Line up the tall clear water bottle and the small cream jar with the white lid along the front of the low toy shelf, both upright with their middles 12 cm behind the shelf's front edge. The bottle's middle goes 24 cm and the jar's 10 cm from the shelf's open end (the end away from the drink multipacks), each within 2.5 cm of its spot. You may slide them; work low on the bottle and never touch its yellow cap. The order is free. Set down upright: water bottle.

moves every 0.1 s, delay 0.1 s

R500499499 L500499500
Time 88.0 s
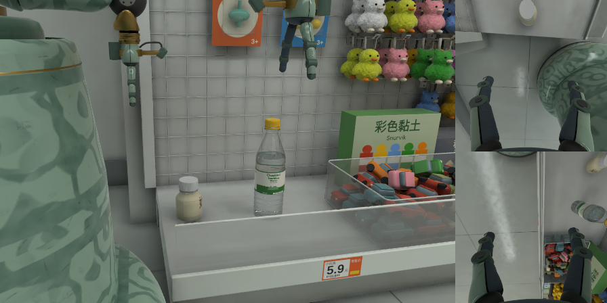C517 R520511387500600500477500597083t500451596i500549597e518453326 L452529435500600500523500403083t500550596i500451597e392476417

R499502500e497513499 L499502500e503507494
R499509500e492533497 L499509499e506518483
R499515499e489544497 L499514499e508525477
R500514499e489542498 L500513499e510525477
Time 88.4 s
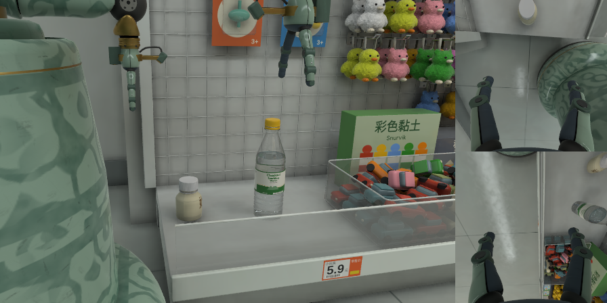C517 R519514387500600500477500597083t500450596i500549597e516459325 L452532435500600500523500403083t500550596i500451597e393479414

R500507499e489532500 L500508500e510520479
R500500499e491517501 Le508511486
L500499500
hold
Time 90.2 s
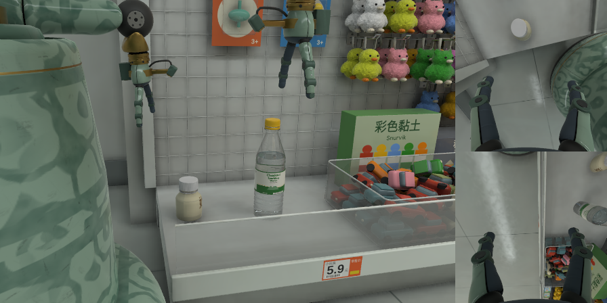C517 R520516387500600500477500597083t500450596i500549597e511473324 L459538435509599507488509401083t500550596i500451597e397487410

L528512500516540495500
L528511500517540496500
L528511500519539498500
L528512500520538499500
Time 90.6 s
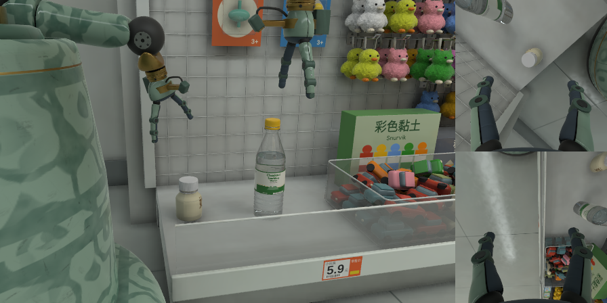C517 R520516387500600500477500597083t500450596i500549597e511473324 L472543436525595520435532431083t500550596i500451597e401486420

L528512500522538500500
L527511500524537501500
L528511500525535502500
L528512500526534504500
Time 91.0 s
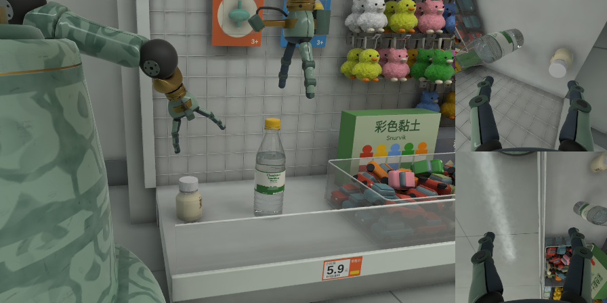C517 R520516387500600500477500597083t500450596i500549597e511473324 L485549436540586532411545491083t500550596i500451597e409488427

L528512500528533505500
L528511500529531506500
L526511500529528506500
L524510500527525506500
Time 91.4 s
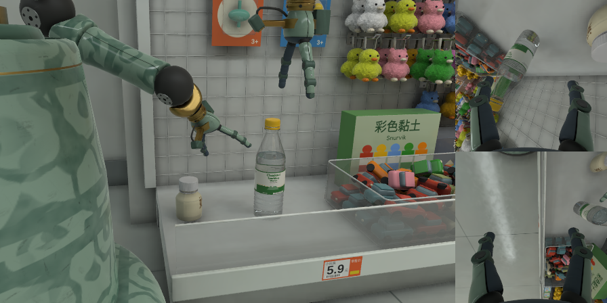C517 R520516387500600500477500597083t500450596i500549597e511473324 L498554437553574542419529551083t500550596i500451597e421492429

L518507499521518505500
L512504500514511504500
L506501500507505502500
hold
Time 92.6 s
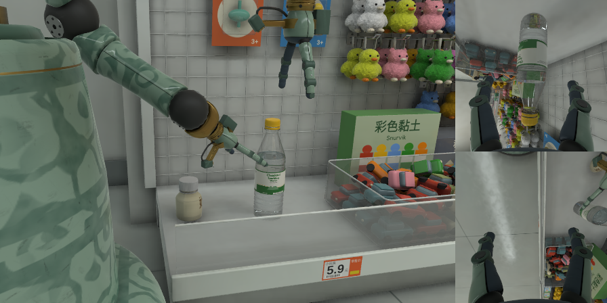C517 R520516387500600500477500597083t500450596i500549597e511473324 L506558437561563549437500578083t500550596i500451597e430495427

hold
hold
L504504503
L510510508
L516517513
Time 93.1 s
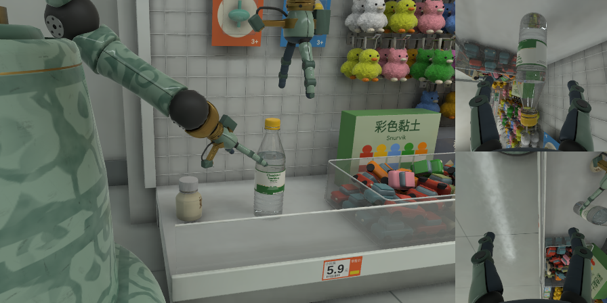C517 R520516387500600500477500597083t500450596i500549597e511473324 L507558438561563549437500578083t500550596i500451597e430495427

L520522517
L520522517
L518519515
L513514511
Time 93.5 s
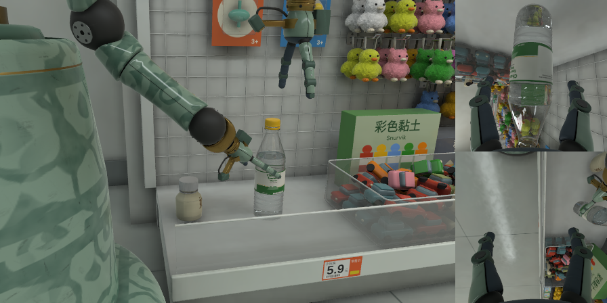C517 R520516387500600500477500597083t500450596i500549597e511473324 L515567444561563549437500578083t500550596i500451597e443496423

L509510508
hold
L500500501
L499499500
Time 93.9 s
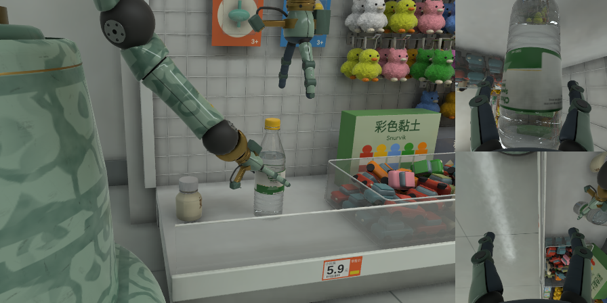C517 R520516387500600500477500597083t500450596i500549597e511473324 L520572448561563549437500578083t500550596i500451597e455495420

hold
hold
hold
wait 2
L499497499
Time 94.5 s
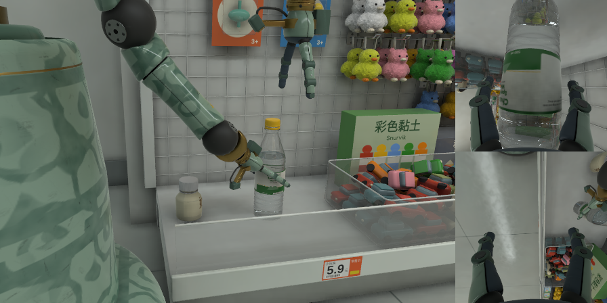C517 R520516387500600500477500597083t500450596i500549597e511473324 L520573448561563549437500578083t500550596i500451597e456495419

hold
hold
hold
Lt500491500i500512500
Lt500488500
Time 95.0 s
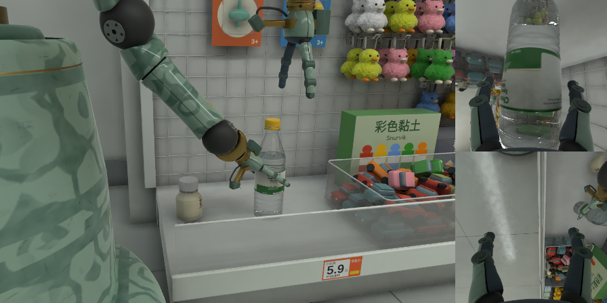C517 R520516387500600500477500597083t500450596i500549597e511473324 L520572448561563549437500578083t500549596i500451597e455496420

Lt500489500i500511500
Lt500492499i500510499
Lt500493500i500510500
Lt500496500i500500499
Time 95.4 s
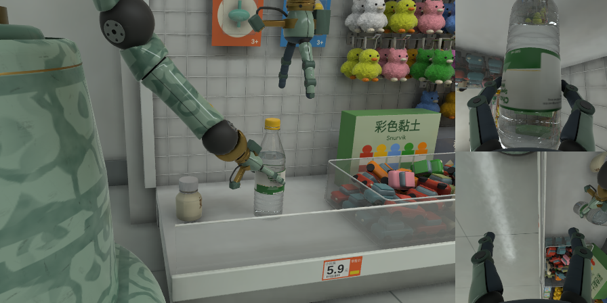C517 R520516387500600500477500597083t500450596i500549597e511473324 L520572448561563549437500578061t500537596i500465597e455496420

Lt500499501i500510500
Lt500492502i500521499
Lt500486501i500529496
Lt500484500i500525496
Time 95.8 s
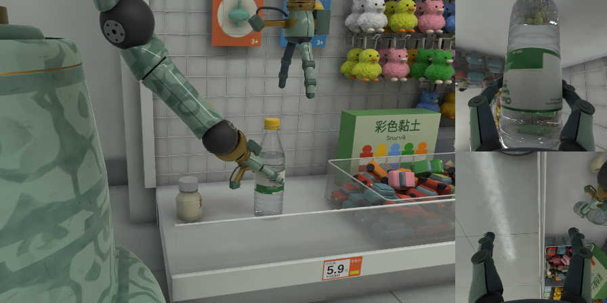C517 R520516387500600500477500597083t500450596i500549597e511473324 L520572448561563549437500578058t500537597i500468597e455496420

Lt500479497i500527494
Lt500478497
Lt500480497
Li500527494
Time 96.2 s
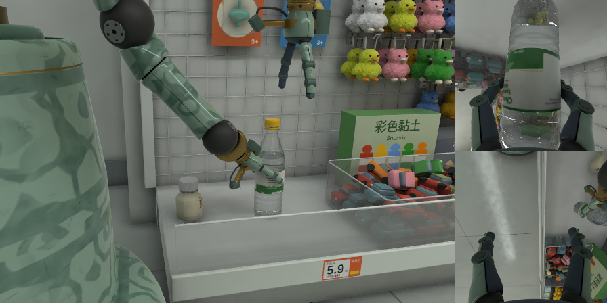C517 R520516387500600500477500597083t500450596i500549597e511473324 L520572448561563549437500578054t500534597i500469597e455496420

hold
L500496500
L500494500500501500500
L500491500
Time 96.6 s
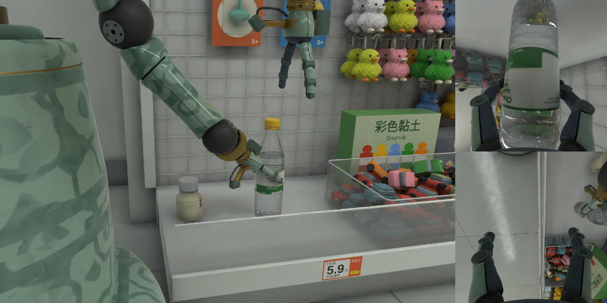C517 R520517387500600500477500597083t500450596i500549597e511473324 L520572448561563548438500578053t500533597i500469597e454496420

L500489500
L500490499
L499493499
hold
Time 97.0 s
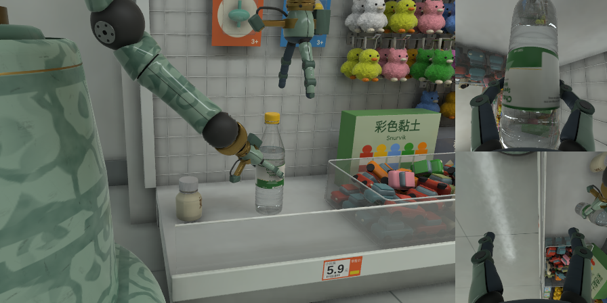C517 R520516387500600500477500597083t500450596i500549597e511473324 L520569448561563548438500579053t500533597i500469597e450496422

hold
hold
hold
hold
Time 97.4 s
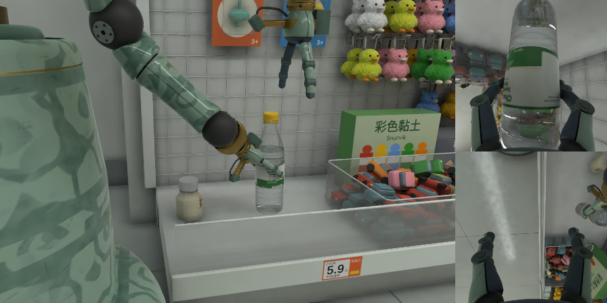C517 R520516387500600500477500597083t500450596i500549597e511473324 L520569448561563548438500579053t500533597i500469597e450496422

L500498499
hold
hold
hold
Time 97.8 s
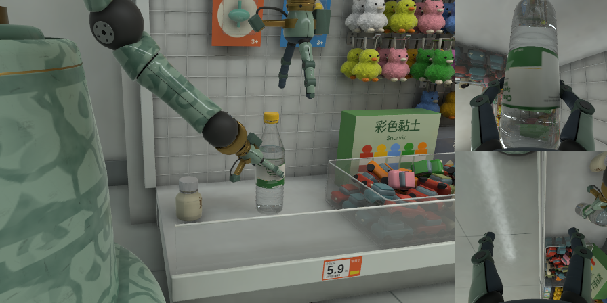C517 R520516387500600500477500597083t500450596i500549597e511473324 L520569448561563548438500579053t500533597i500469597e450496422

L502498494500501500500
L504498488500502500500
L507498480500504500500
L509497474500506500500
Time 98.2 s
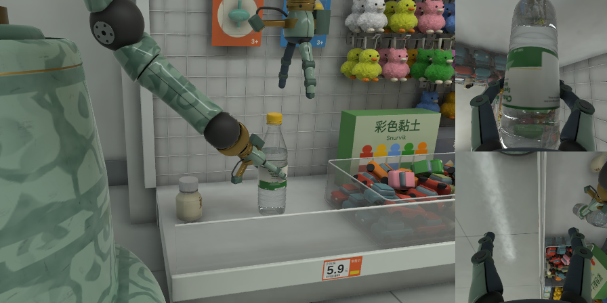C517 R520516387500600500477500597083t500450596i500549597e511473324 L521569444562563547440500580053t500534597i500469597e450496421

L510497469500507499500
L510499468500507499500
L508502475500506500500
L505505484
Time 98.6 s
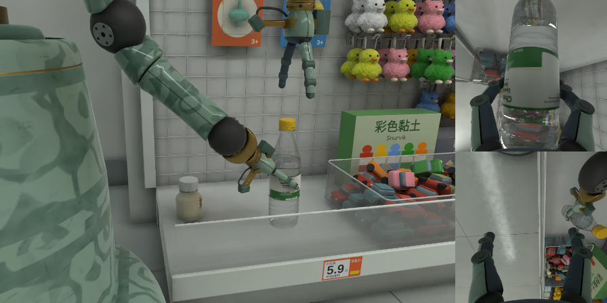C517 R520516387500600500477500597083t500450596i500549597e511473324 L526569431567563540448501586053t500533597i500469597e452497417

L503506492500501500500
L500506498
hold
hold
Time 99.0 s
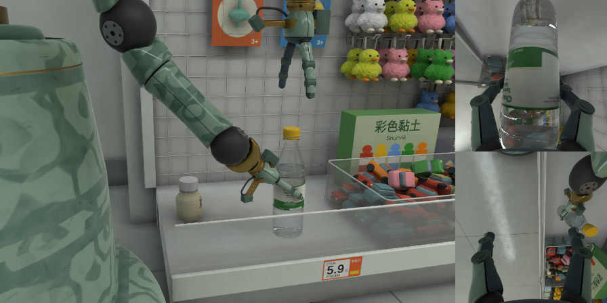C517 R520516387500600500477500597083t500450596i500549597e511473324 L527572429567563539450500587053t500533597i500469597e457497413

L499499499
hold
hold
L499497500
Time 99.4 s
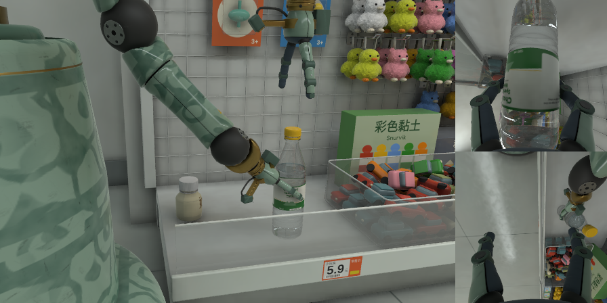C517 R520516387500600500477500597083t500450596i500549597e511473324 L527572428567563539450500587053t500533597i500469597e457497413

hold
hold
hold
L500499500t500485499i500524495
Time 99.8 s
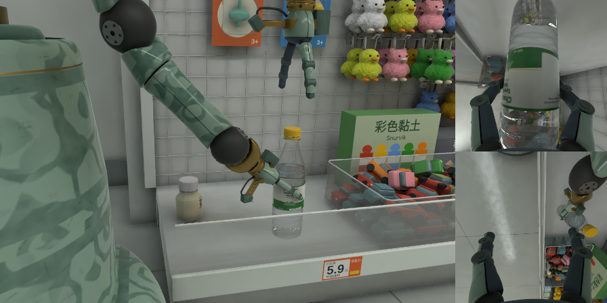C517 R520517387500600500477500597083t500450596i500549597e511473324 L527572429567563539450500586053t500533597i500469597e457497413

Lt500494500i500510499
Lt500501500i500499500
Lt500503500i500497500
Lt500504500i500496500
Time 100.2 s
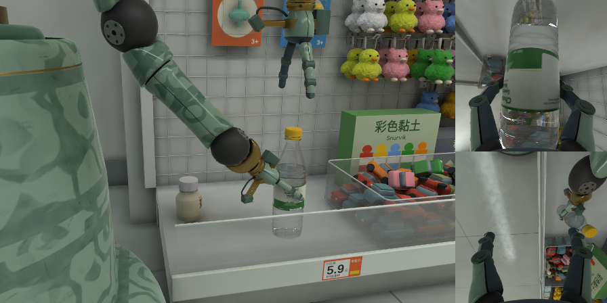C517 R520516387500600500477500597083t500450596i500549597e511473324 L527572429567563539450500587057t500535597i500467597e457497413

Lt500512499i500487500
Lt500514499i500483499
Li500487499
Lt500504500i500495499
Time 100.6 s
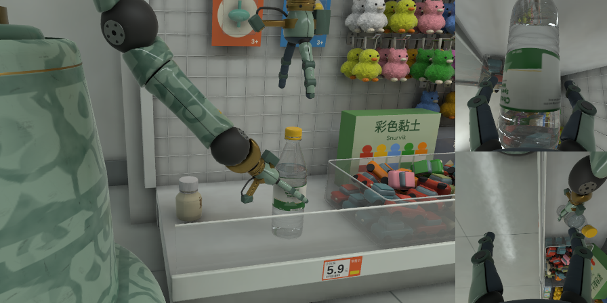C517 R520516387500600500477500597083t500450596i500549597e511473324 L527572429567563539450500586083t500548596i500453597e457497413

hold
L499498499
L493496496
L484494493
L471492491500498501500
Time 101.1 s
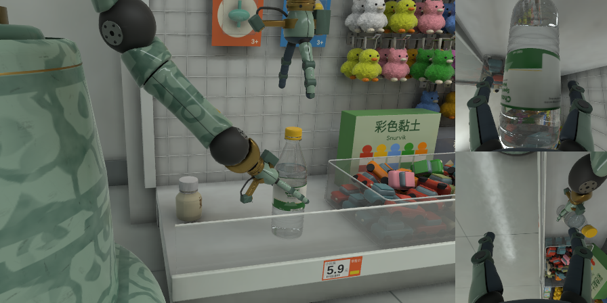C517 R520516387500600500477500597083t500450596i500549597e511473324 L526572428567563539450500586083t500550596i500451596e455497413

L459490490499496501500
L451490494497494502500
L448491498496492503500
L448493503496490503500
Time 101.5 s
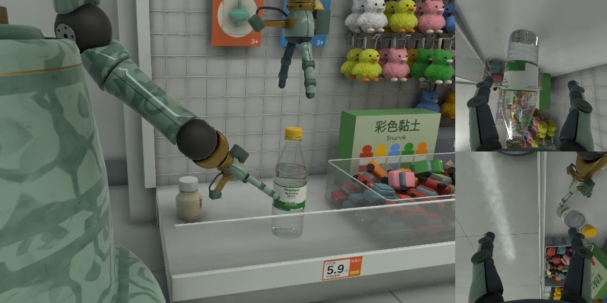C517 R520516387500600500477500597083t500450596i500549597e511473324 L509569424564565541445501584083t500550596i500451596e435499417

L448495507497489504500
L448496510497488504500e466489508
L449497511497487504500
L454500512497485504500
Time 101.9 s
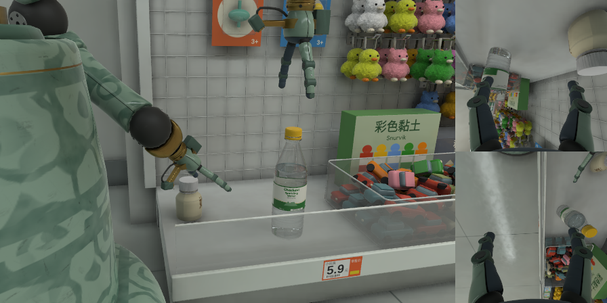C517 R520516387500600500477500597083t500450596i500549597e511473324 L486567427552571547432502573083t500550596i500451596e417495420

L461502512497484504500
L475504509498487503500
L489504506499491502500
L496503503
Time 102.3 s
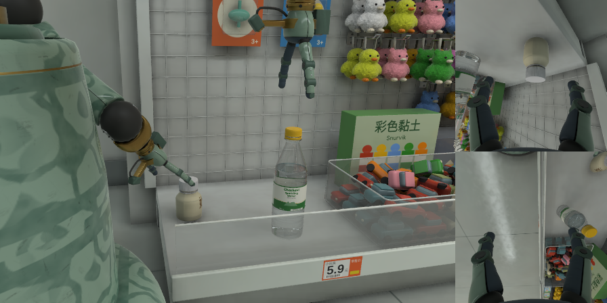C517 R520516387500600500477500597083t500450596i500549597e511473324 L469568432537576553418500557083t500550596i500451596e409491420

L499501500500499500500
hold
hold
L503504504
